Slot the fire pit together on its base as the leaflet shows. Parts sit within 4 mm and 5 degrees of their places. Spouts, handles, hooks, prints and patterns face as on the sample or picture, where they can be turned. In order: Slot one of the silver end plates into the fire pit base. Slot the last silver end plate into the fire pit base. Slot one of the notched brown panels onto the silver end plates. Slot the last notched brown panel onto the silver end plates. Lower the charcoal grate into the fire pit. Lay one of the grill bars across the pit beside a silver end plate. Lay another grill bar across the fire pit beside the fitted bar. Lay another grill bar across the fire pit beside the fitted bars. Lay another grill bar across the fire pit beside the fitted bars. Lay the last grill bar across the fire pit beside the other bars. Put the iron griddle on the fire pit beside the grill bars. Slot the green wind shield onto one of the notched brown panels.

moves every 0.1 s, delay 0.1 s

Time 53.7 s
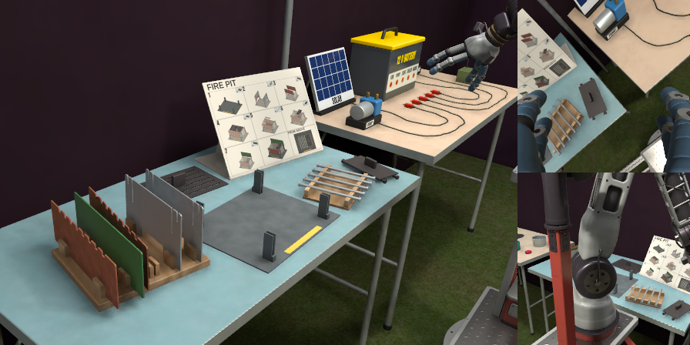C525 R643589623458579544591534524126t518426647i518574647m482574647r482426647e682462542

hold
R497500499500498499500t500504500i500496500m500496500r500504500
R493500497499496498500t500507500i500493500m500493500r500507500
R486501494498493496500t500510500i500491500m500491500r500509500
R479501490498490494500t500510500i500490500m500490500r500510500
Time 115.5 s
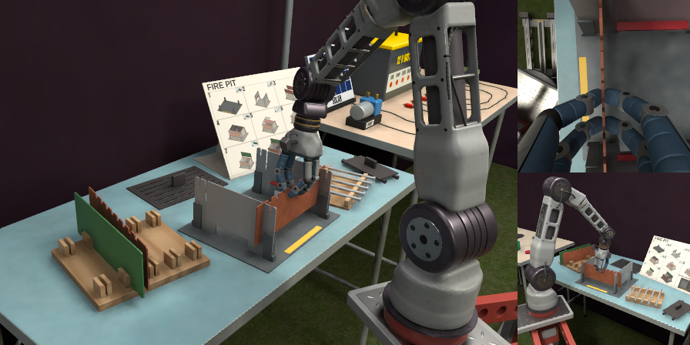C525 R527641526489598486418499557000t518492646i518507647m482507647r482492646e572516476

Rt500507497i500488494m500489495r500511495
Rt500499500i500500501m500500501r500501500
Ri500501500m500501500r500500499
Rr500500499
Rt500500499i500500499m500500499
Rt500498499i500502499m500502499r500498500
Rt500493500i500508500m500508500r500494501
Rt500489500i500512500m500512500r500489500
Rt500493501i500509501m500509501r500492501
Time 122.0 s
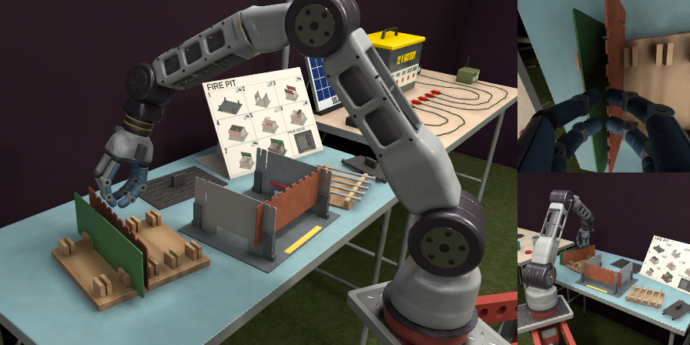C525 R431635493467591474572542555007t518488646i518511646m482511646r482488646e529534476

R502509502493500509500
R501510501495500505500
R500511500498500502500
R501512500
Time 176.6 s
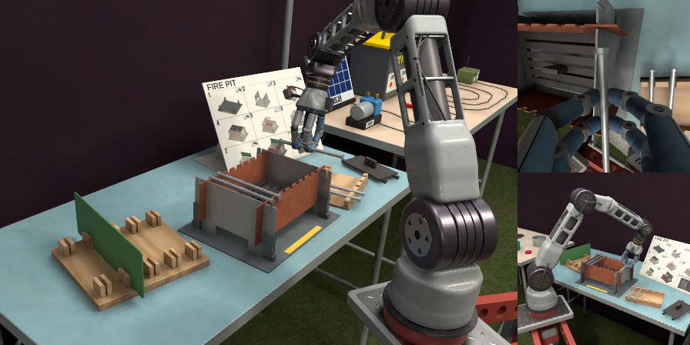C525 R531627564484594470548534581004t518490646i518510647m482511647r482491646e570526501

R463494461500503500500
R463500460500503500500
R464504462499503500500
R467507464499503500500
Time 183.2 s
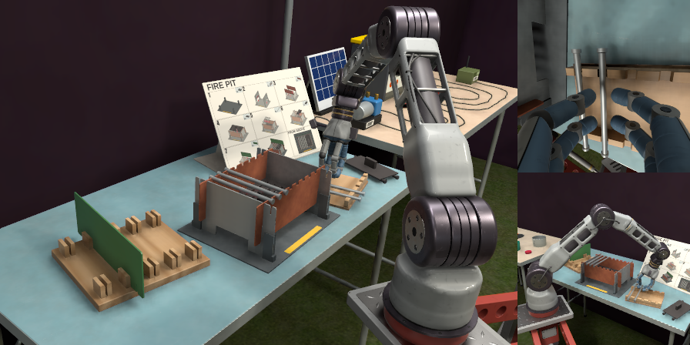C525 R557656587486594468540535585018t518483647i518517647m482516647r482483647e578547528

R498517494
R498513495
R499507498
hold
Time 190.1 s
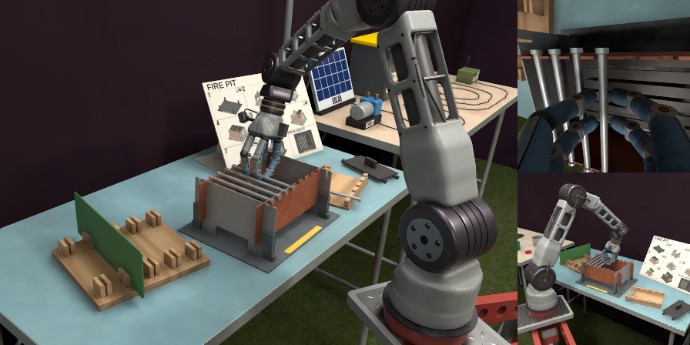C525 R505635539482594471554534577014t518485647i518515647m482515647r482484647e561524492

R523476521501498500500
R533477529500497500500
R538481534500496500500
R542490536500496500500
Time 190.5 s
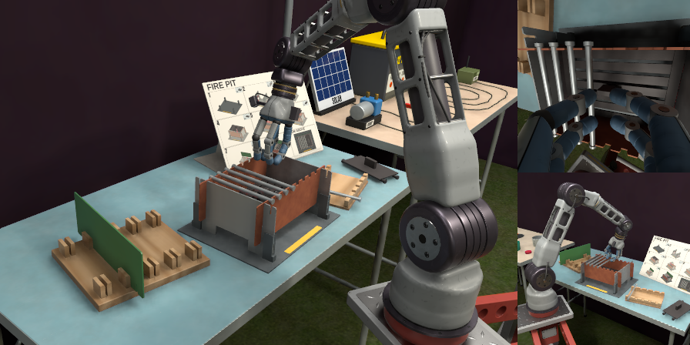C525 R515626548482594471551534579014t518485647i518515647m482515647r482484647e567523493

R543498537500495500500
R542509536500495500500
R540518535500496500500
R537526532500496500500
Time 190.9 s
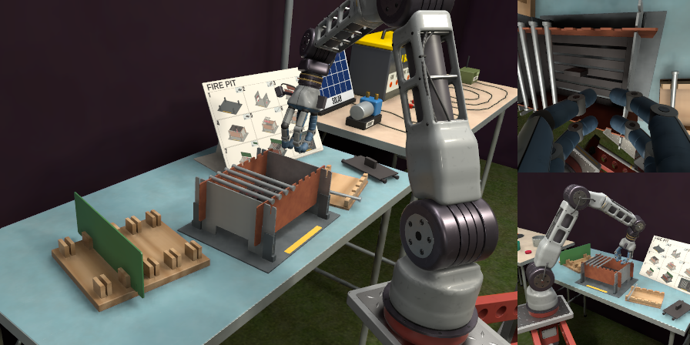C525 R532626562483594470546534582014t518485647i518515647m482515647r482484647e572527502

R535532531500496499500
R532535527500497499500
R528535525500497500500
R524535521
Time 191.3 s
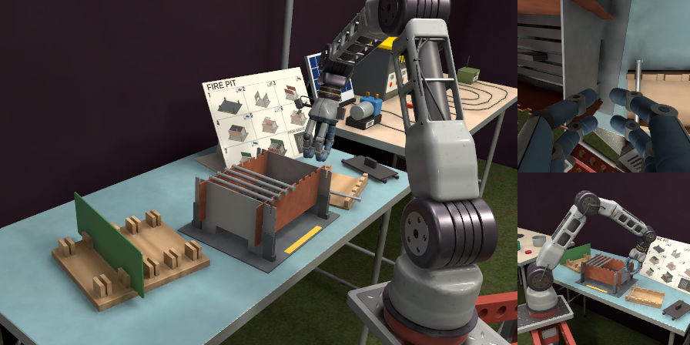C525 R546639573485594468542535584014t518485647i518515647m482515647r482484647e575534515

R519534517501498500500
R512529510
R505521505
R501512501
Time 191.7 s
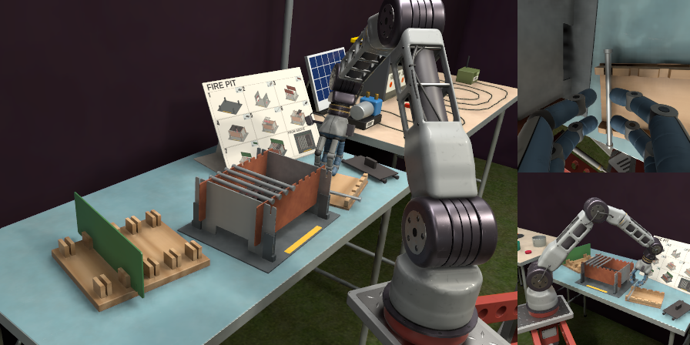C525 R553652579485594468540535585014t518485647i518515647m482515647r482484647e577541522

hold
hold
hold
R499505498t500498500i500503500m500502500r500498500
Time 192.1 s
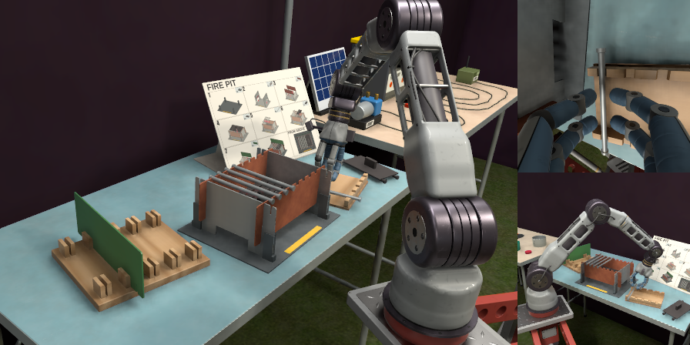C525 R553654579485594469540535585014t518485647i518515647m482515647r482484647e577541522

R498510496
R497516494i500502500
R497518494
R498517494
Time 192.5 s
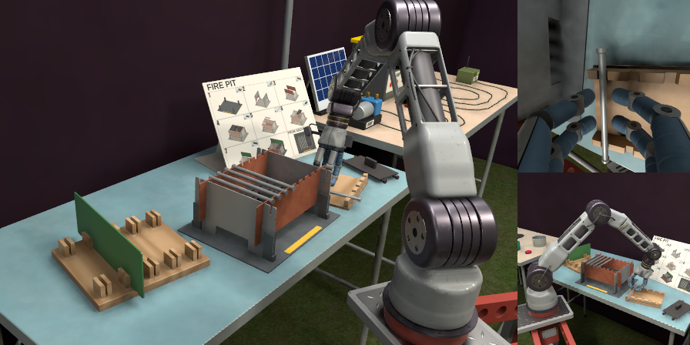C525 R552659577485594469540535585018t518483647i518517647m482517647r482483647e576542524

R498513496
R499507498
hold
hold
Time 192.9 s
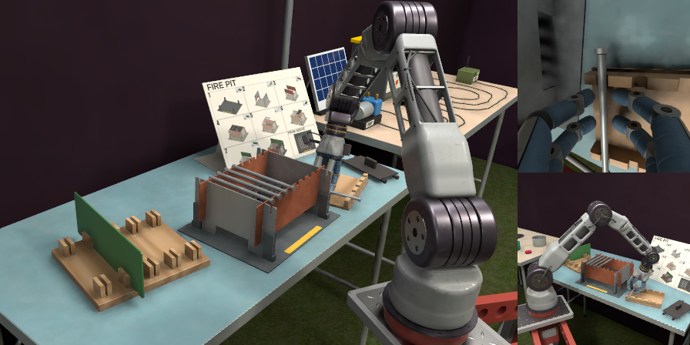C525 R552663576485594469540534585018t518483647i518517647m482517647r482483647e575543524

hold
Rt500504500i500496500m500495500r500505500
Rt500506500i500495500m500493500r500506500
Rt500506500i500495500r500506500
Rt500506499i500494499m500493499r500506499
Rt500506499i500495500m500498499r500507499
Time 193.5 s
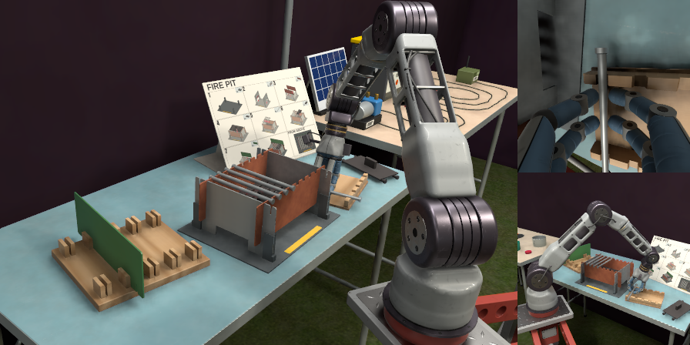C525 R552663576485594469540535585008t518488647i518513647m482512648r482488647e575543524

Rt500502499i500498499m500496498r500504498
Rt500505498i500493497m500490496r500508497
R500501500t500508496i500487494m500485493r500512494
Rt500510496i500486494m500484493r500514494
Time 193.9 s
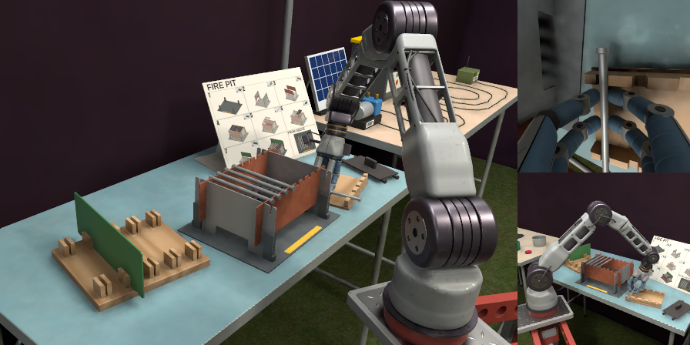C525 R552663576485594469540534585006t518490647i518511647m482511647r482489647e575543524

hold
Ri500488495
Rt500509496
hold
R500499500
R500494500
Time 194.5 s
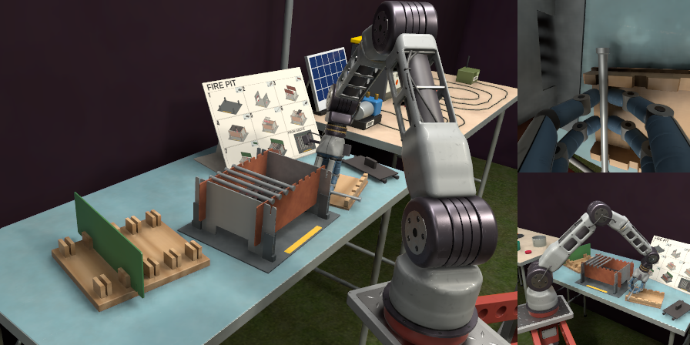C525 R552663576485594469540535585004t518490647i518511646m482510647r482490647e575543524

R500486500
R500474500
R499463500
R496455497
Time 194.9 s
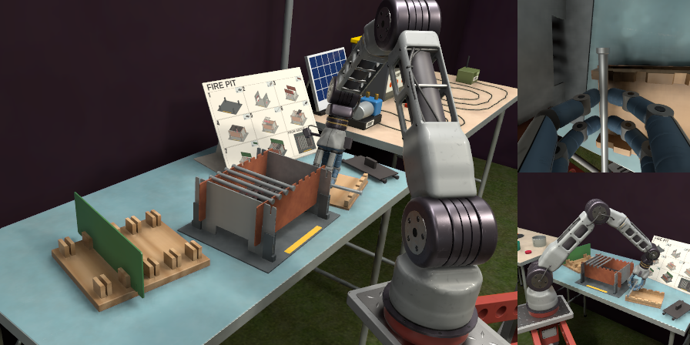C525 R552654576485594469540534585004t518490647i518511646m482510647r482490647e576539520

R491451494
R483453487500502499500
R475457481500503499500
R467466473499504500500
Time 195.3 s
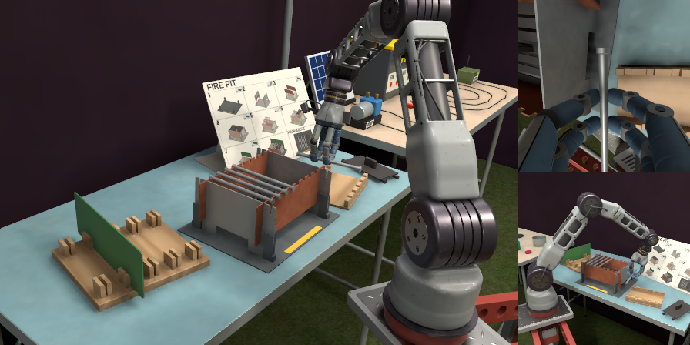C525 R545635571486594470542534584004t518490647i518511646m482510647r482490647e575531510

R460474469499504500500
R456483466499505500500
R454489465500506500500
R455496465500506500500
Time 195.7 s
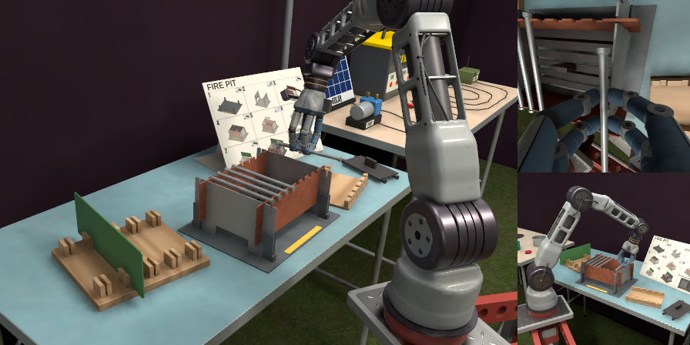C525 R528627559484594470548534581004t518490647i518511646m482510647r482490647e570525499

R455501465500505500500
R460506469499505500500
R466508474500504501500
R478510484
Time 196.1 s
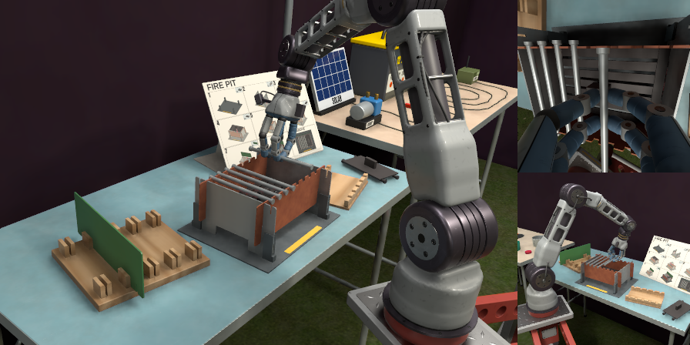C525 R511629547482594472554534577004t518490647i518511646m482510647r482490647e564524493

R489510492500501500500
R497507497
R500503499
hold
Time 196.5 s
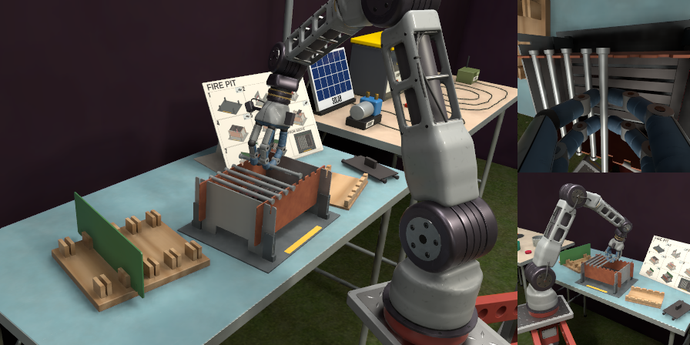C525 R508632544482594472554533577004t518490647i518511646m482510647r482490647e563524493

hold
hold
R500503500500500501500
R500506500
R500509500
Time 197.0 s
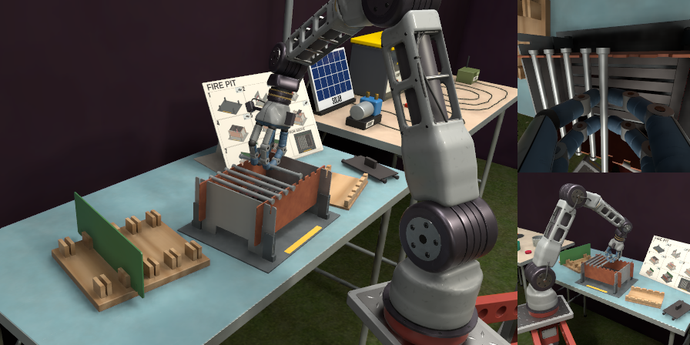C525 R509632544481594472554534577004t518490647i518511646m482510647r482490647e563524494

R500509500500499500500m500486495r500514494
R500509500
R500508500
hold
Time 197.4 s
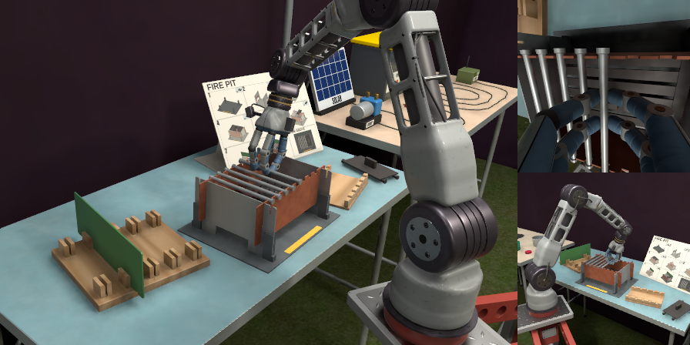C525 R509636545481594472553534577004t518490647i518511646m482510647r482490647e562525495

hold
R500500500
hold
hold
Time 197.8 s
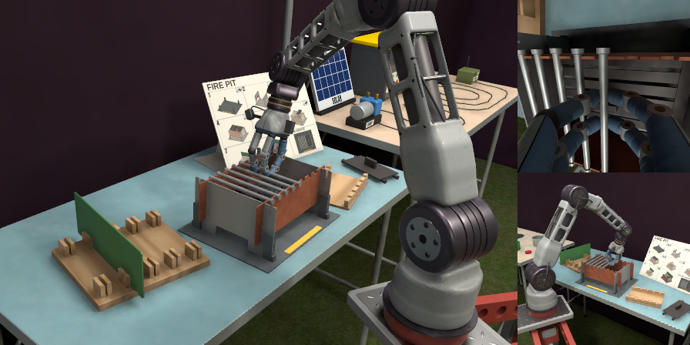C525 R509637545481594472553534577005t518490647i518511646m482510647r482490647e562526495

Rt500505498i500494497m500493497r500507497
Rt500499500i500499500m500499500r500501500
Ri500501500m500501500r500499500
hold
Rt500499500i500501500m500501500r500500499
Ri500501500m500501500r500499500
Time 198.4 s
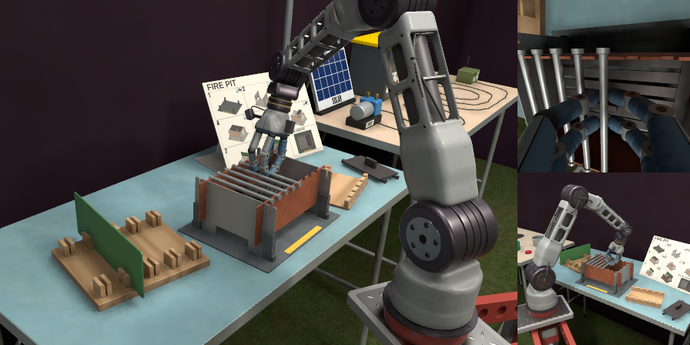C525 R509637545481594472553534577008t518488647i518513647m482512648r482488647e562526495

Rt500496500i500504500m500504500r500496500
hold
Ri500502500r500498500
Rm500501499
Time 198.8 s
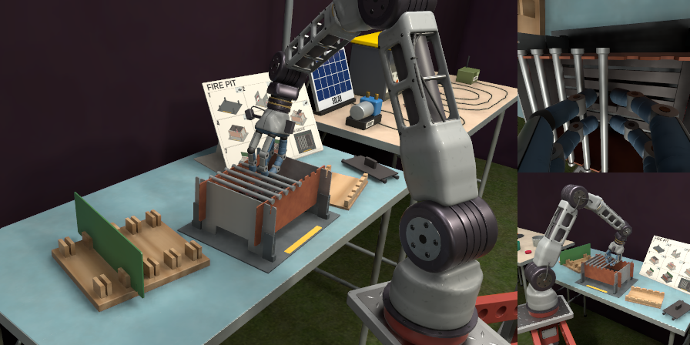C525 R509637545481594472553534577016t518484647i518516647m482515647r482484647e562526495

Ri500499500
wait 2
R501493501
R503485504
R513480514502502500500
R524480526503504500500
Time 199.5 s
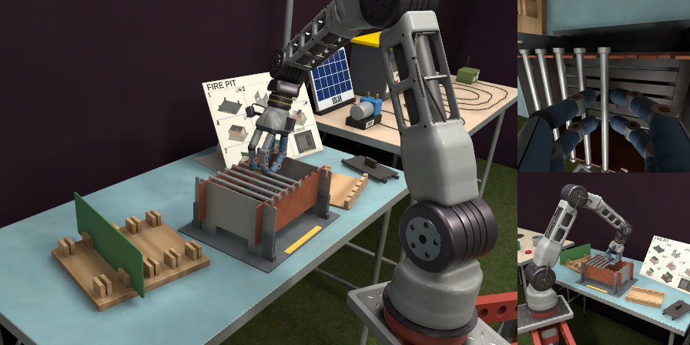C525 R509633546481594472553534577015t518484647i518515647m482515647r482484647e564524494

R534482534505505501500
R537487538506505500500
R540490540506505500500
R540492541506505500500
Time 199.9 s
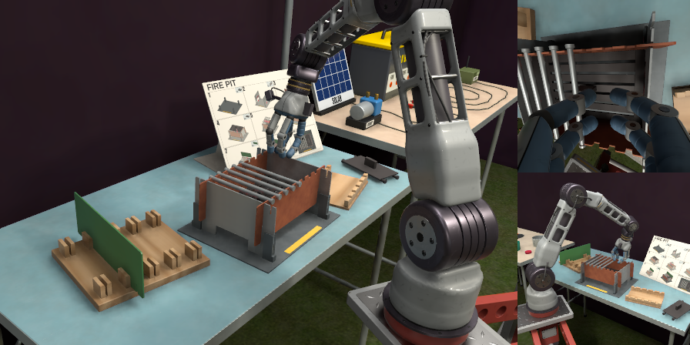C525 R523627559479596480559529576015t518484647i518515647m482515647r482484647e571523495

R541494541506505500500
R540496541507505500500
R541499541507505500500
R541502541507505499500
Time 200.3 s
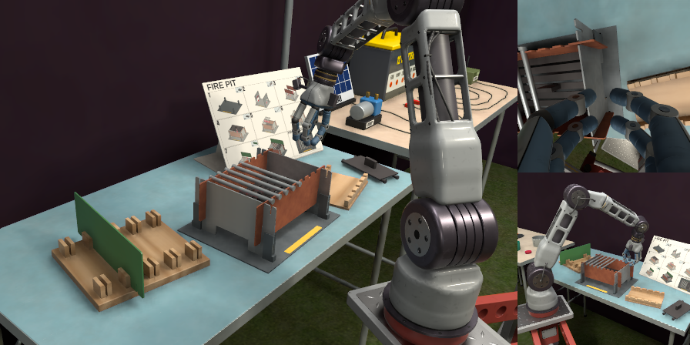C525 R540624576478597489564523574015t518484647i518515647m482515647r482484647e577525500

R541506541506505499500
R540509541506505499500
R540511540507505499500
R539514540507505499500
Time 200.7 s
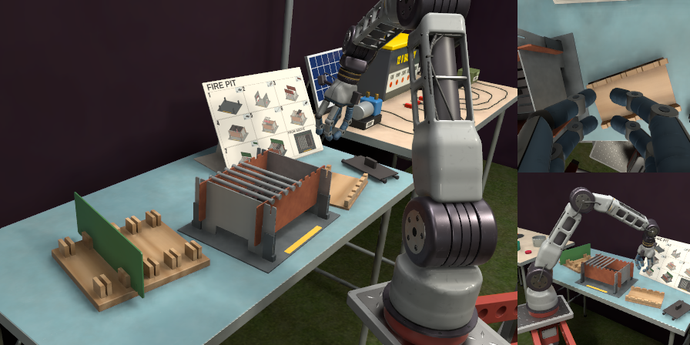C525 R557627592478598499569516571015t518484647i518515647m482515647r482484647e583529508

R539517539506505499500
R538520539506505500500
R538522538506504499500
R537523538507504499500
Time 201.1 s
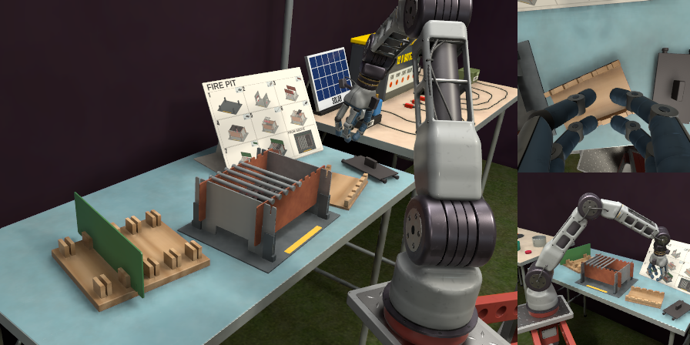C525 R573634608479597508574510567015t518484647i518515647m482515647r482484647e589535517

R536524536506504499500
R535523534506504499500
R532523532505504499500
R528521529505503499500
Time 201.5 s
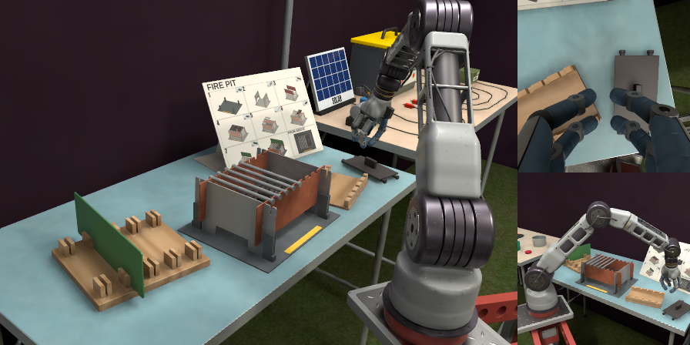C525 R588644622481597517577504563015t518484647i518515647m482515647r482484647e595544527

R520519521504502499500
R511515511
R504509504
hold
